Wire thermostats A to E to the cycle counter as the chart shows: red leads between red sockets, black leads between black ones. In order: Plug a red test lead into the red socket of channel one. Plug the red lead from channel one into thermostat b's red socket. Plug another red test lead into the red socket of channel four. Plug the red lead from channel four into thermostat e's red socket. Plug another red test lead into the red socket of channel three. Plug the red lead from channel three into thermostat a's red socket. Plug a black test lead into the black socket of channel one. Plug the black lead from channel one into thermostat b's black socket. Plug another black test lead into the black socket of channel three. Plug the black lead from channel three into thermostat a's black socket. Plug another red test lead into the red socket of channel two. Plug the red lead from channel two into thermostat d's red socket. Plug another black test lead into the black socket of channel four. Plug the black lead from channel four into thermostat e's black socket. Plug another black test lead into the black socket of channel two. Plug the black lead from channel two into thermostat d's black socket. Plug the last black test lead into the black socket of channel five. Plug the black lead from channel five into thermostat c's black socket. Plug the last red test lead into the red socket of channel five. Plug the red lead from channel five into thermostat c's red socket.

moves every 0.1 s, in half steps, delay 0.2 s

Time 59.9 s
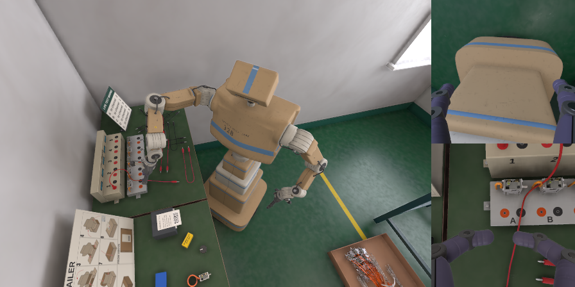C552 R411740377460591489481504598022t500481630i500519630e432664434 L612846391488596524449515415126t500575646i500426647e650738401

R568518518508508465500e504490499
R575526521508508465500e503496499
R583538523507510466500e501504496
R581544523507512473500
R569548521504510480500
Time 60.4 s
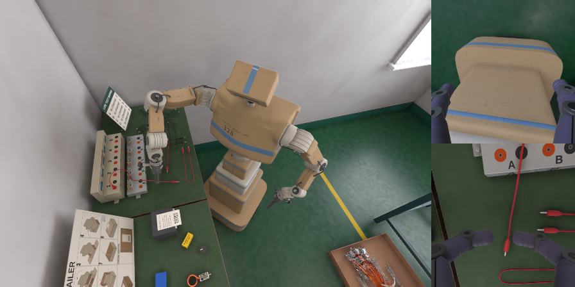C552 R431746381491600496489503599022t500481630i500519630e433660434 L612846391488596524449515415126t500575646i500426647e650738401

R550544514502508488500
R528536509501506492500
R515524507
R505510504
hold
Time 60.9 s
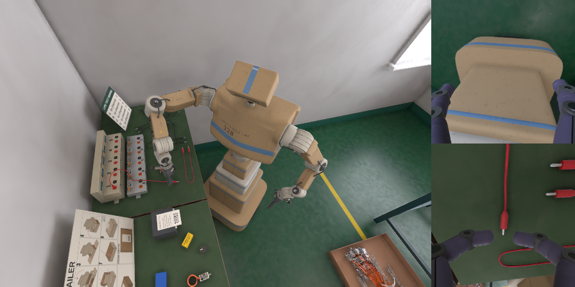C552 R445758385505600500497500600022t500481630i500519630e432666434 L612846391488596524449515415126t500575646i500426647e650738401

hold
R499522504500504500500
R498546506500506500500
R501550504500504500500
R501542503500502500500
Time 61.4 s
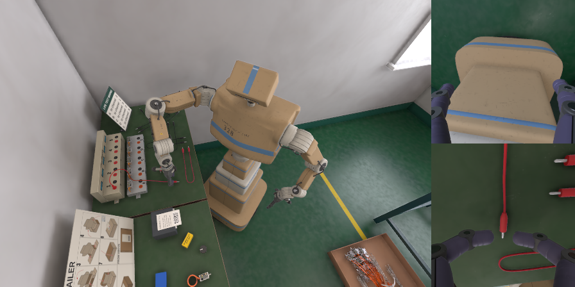C552 R445762385505600500499500600022t500481630i500519630e431669433 L612846391488596524449515415126t500575646i500426647e650738401

R501530503
R501518503
R501508503
hold
Ri500499501
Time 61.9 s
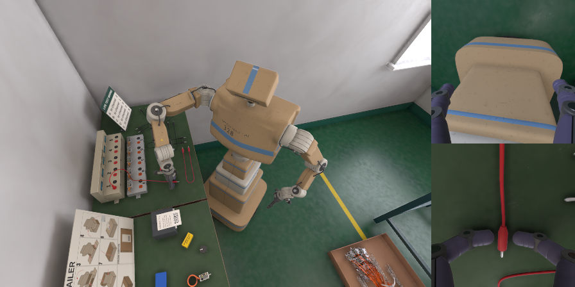C552 R445772385505600500500500600022t500481630i500519630e431676432 L612846391488596524449515415126t500575646i500426647e650738401

hold
Rt500505501i500496501
R499502502i500495501
R499504502
Rt500503500i500495500
Ri500495500
Rt500502500i500495500
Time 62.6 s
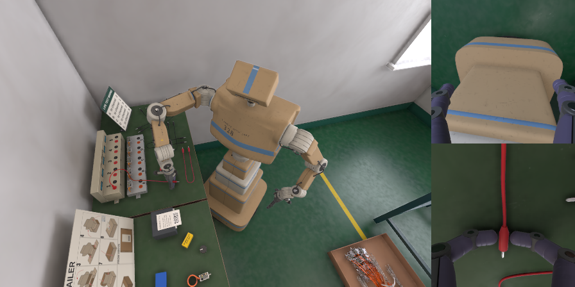C552 R445771385505600500500500600014t500485630i500515630e431676432 L612846391488596524449515415126t500575646i500426647e650738401

Rt500503501i500496501
Rt500499500i500499500
R500502506t500501499i500497498
R500496506t500502498i500494497
R499484504t500504498i500494497
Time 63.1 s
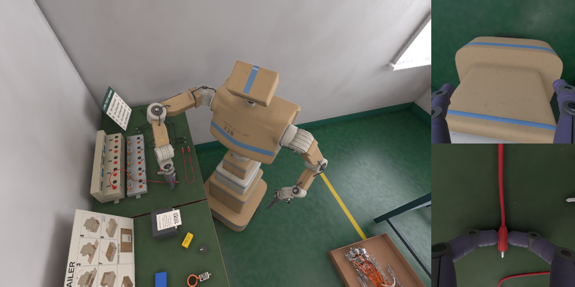C552 R445772385505600500500500600009t500486629i500512630e431676432 L612846391488596524449515415126t500575646i500426647e650738401

R497462501499500504500t500505498i500493497
R496448501497498508500
R496462501497498508500
hold
hold
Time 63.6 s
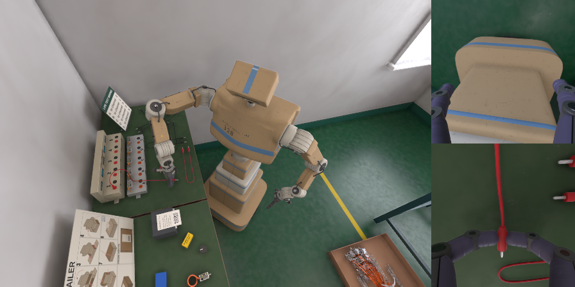C552 R444764385501600499499501600007t500487629i500511629e431672433 L612846391488596524449515415126t500575646i500426647e650738401

hold
R493484502498500506500t500506497i500491496
R485470499498498514500t500511494i500484491
R474464496495496522500t500514491i500479486
R466466493493496527500t500514491
R465470492494496525500t500514491i500478485
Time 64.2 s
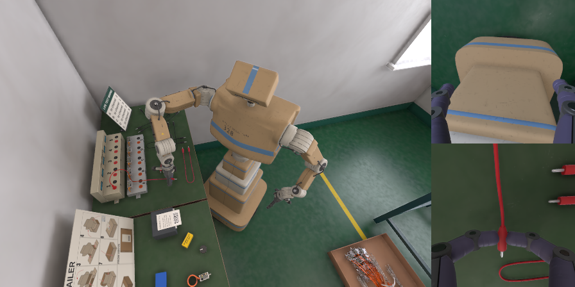C552 R442761385496600498498502600006t500488629i500510629e431668433 L612846391488596524449515415126t500575646i500426647e650738401

R468476494494496523500
R476484496496498518500
R482488496498498512500
R490492499497498508500
R497496501499500504500
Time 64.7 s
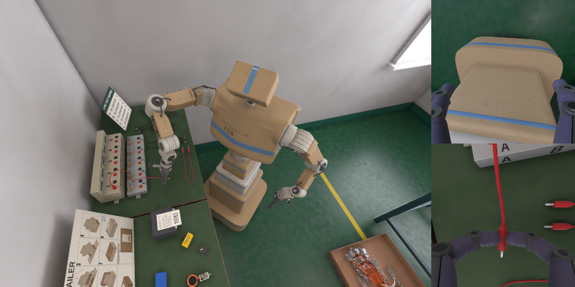C552 R434754383475597492494507600005t500489629i500510630e433663432 L612846391488596524449515415126t500575646i500426647e650738401

hold
hold
hold
B499500500
B491498500
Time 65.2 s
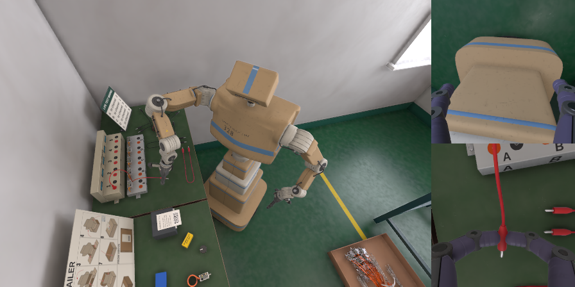C552 R432754382472596492494507600005t500489629i500510630e434663432 L612846391488596524449515415126t500575646i500426647e650738401

B476496499
B462493498
B454492498
B454492499
B463493499
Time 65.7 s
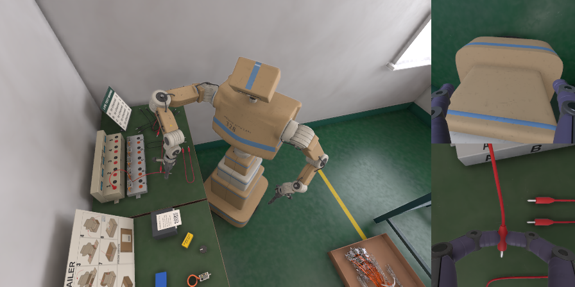C552 R437753393472596492494507600005t500489629i500510630e438663441 L617846402488596524449515415126t500575646i500426647e654738409

B477496499
hold
hold
hold
hold
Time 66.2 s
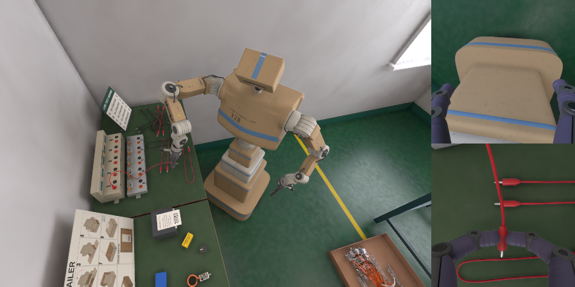C552 R443754406472596492494507600005t500489629i500510630e445663455 L622846414488596524448515416126t500575646i500426647e660738424

hold
hold
hold
R488492498497498508500
R476484496496498518500
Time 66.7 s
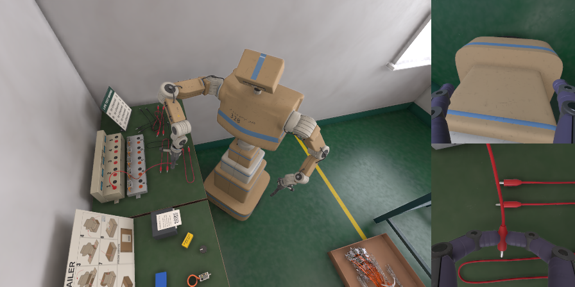C552 R443754406472596492494507600005t500489629i500510630e445663455 L622846413488596524448515416126t500575646i500426647e660738423

R462478494495496528500
R454474491493496534500
R451472490494494536500e526480479
R451474490494494536500e528478478
R451474490494496536500
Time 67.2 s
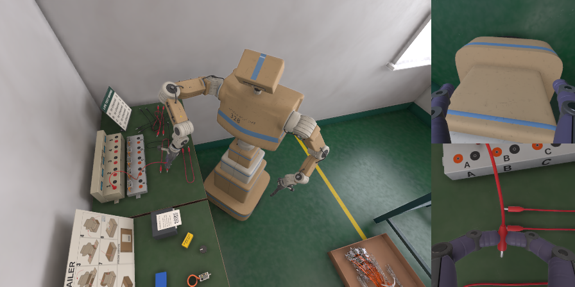C552 R433749404452587487489509599004t500489629i500510630e447661454 L622846413488596524448515416126t500575646i500426647e660738423

R453474491494496536500
R453476491494496538500
R451476490494496538500
R450478492496496539500
R452480493496496537500
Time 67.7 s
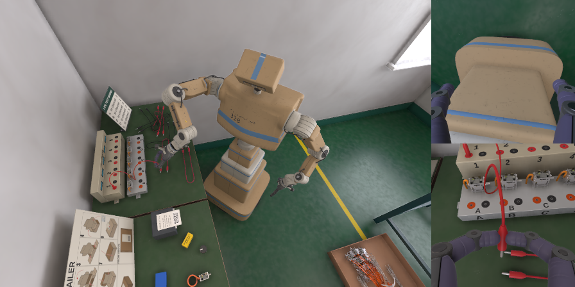C552 R419742400427565480482509598004t500489629i500510630e453659448 L622846413488596524448515416126t500575646i500426647e660738423

R453482491496496537500
R451486490496498539500
R451492490496498539500
R453500491494498536500
R453518491494498536500
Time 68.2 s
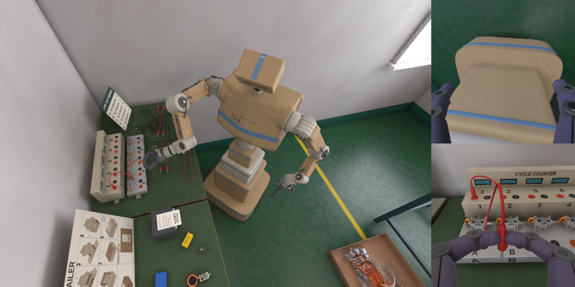C552 R403737396409533476476504597004t500489629i500510630e459670440 L622846413488596524448515416126t500575646i500426647e660738423

R456536492496498537500
R472556497498498527500t500514491i500478483e506618506
R485566501499498516500e506600513
R494556506499500508500e506574515
R498540506499500504500e503546511
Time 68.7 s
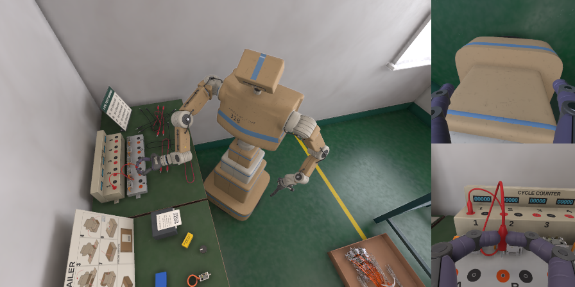C552 R394746393404508475475500597004t500489629i500510630e461691438 L622846413488596524448515416126t500575646i500426647e660738423

R499520504
hold
R501500504
hold
hold
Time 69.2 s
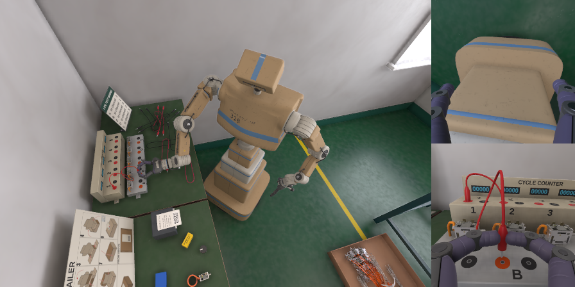C552 R394753394403505475475500597004t500489629i500510630e462702440 L622846413488596524448515416126t500575646i500426647e660738423

R501502503
R503504505499500502500
R503506505e497512508
R499506504e493508508
R495504503e494506506
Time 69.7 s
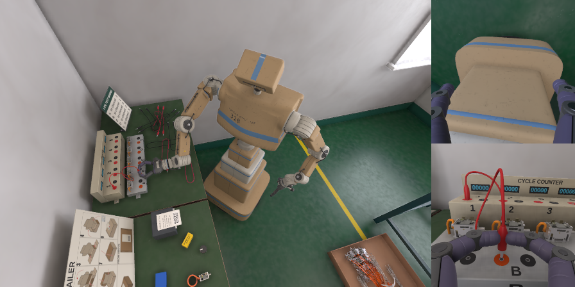C552 R394754394403504474474500597004t500489629i500510630e463703440 L622846413488596524448515416126t500575646i500426647e660738423

R495506503e496506505
R499504504e496504505
R503502503e496504505
R501502503
hold
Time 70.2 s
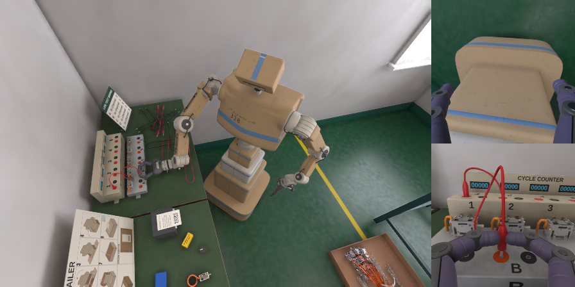C552 R394756394403504475475500597004t500489629i500510630e461705442 L622846413488596524448515416126t500575646i500426647e660738423

hold
R501506503
R503514503
R503516503e500514506
R501514503e497512508
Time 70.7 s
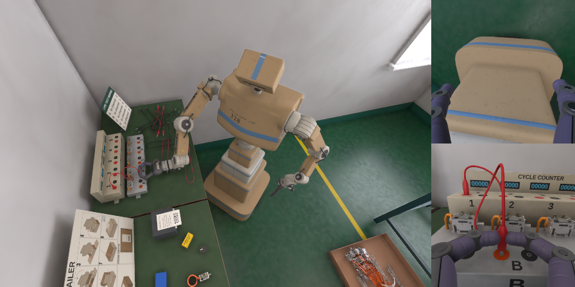C552 R394757394403504475475500597004t500489629i500510630e461705443 L622846413488596524448515416126t500575646i500426647e660738423

R499516504e501512504
R499516504e501512504
R501516504e498510506
R501518504e500512506
R501516504
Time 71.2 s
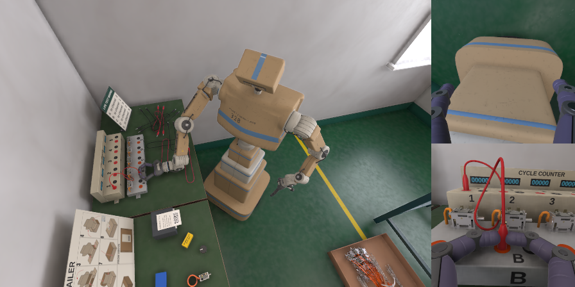C552 R394760394403503475475500597004t500489629i500510630e461708444 L622846413488596524448515416126t500575646i500426647e660738423

hold
hold
R501502504
R501494504
R501492504
hold
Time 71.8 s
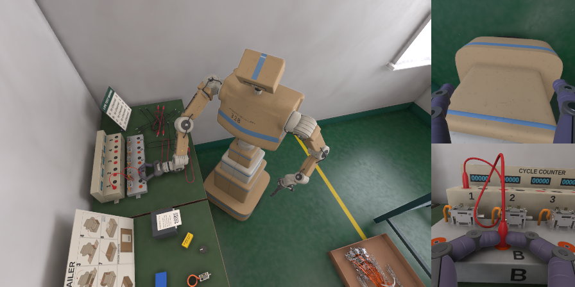C552 R394760394403504474474500597004t500489629i500510630e460708445 L622846413488596524448515416126t500575646i500426647e660738423

hold
hold
Rt500509495i500484490
Rt500502499i500496498
Rt500498500i500501500
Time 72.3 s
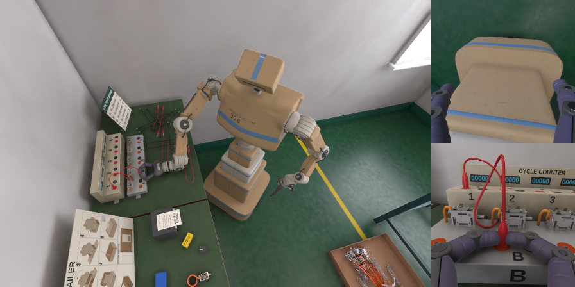C552 R394760394403504474474500597004t500489629i500510630e460708445 L622846413488596524448515416126t500575646i500426647e660738423

Rt500496500i500504500
Rt500494500i500507500
Rt500493500i500509500
Rt500496500i500506500
Ri500503500
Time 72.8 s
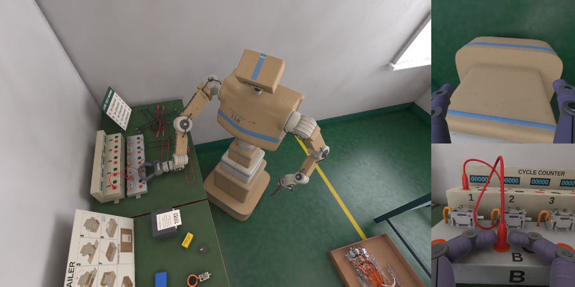C552 R394760394403504475475500597015t500483630i500514630e459707445 L622846413488596524448515416126t500575646i500426647e660738423

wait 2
R505496504
R522490509501500498500e489496507
R539484515501500496500e481494513
R546474515503500492500e472494522
R546468515504500489500e469504530
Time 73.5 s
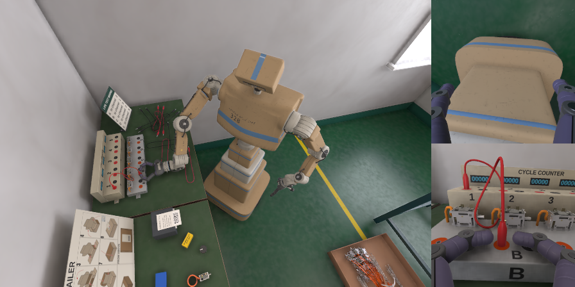C552 R396759395403505474474500597022t500481630i500519630e458707445 L622846413488596524448515416126t500575646i500426647e660738423

R544466513505500485500e468524544
R537462508504500482500e465538562
R522454509504502480500e470540566
R510462509505502485500e483528545
R504472508503500491500e491518527
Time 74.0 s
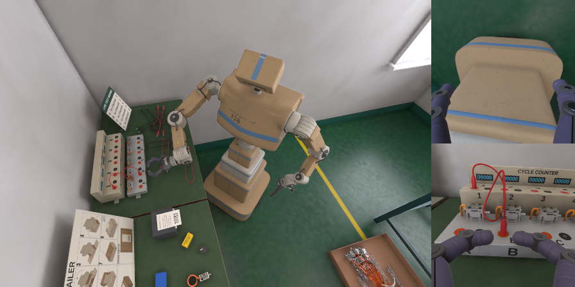C552 R408752397405519474474500597022t500481630i500519630e449711456 L622846413488596524448515416126t500575646i500426647e660738423

Re496508511
hold
hold
hold
hold
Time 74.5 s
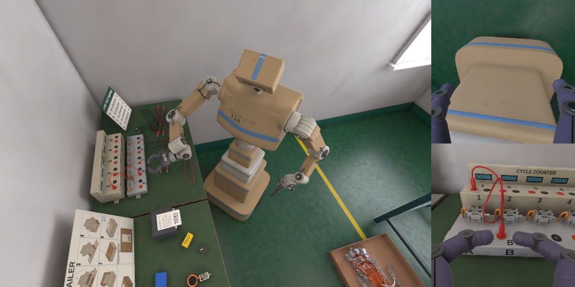C552 R409747398407527476474499597022t500481630i500519630e447716463 L622846413488596524448515416126t500575646i500426647e660738423

hold
R501496504
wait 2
R501498503
R503496499
R507494492497496495500
R518490478491492489500
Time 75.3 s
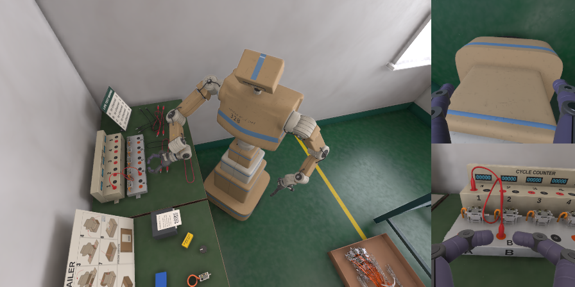C552 R409747398407527475474499597022t500481630i500519630e447716464 L622846413488596524448515416126t500575646i500426647e660738423

R530486461487486483500
R543480447484480478500
R558476439484474472500
R574474436486468466500
R592472438490464461500e483424482
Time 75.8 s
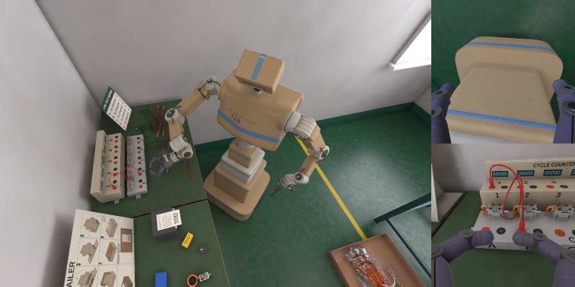C552 R415745389413535464465511593022t500481630i500519630e446710460 L622846413488596524448515416126t500575646i500426647e660738423

R607474451497462459500e483416482
R617480471504460457500e486412491
R626486495513458456500e488406498
R624496526525460458500e493404502
R611504558534466461500e494408506
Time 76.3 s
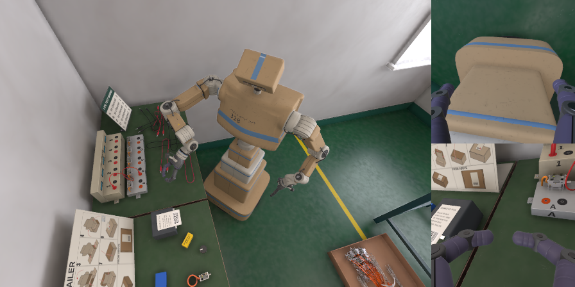C552 R441740374446556438446533577022t500481630i500519630e442691456 L622846413488596524448515416126t500575646i500426647e660738423

R598508585543470466500e500406513
R582512609548476470500e502410520
R560512623552484475500e506420521
R543506632553490480500e509426524
R528500627551494485500e511434523
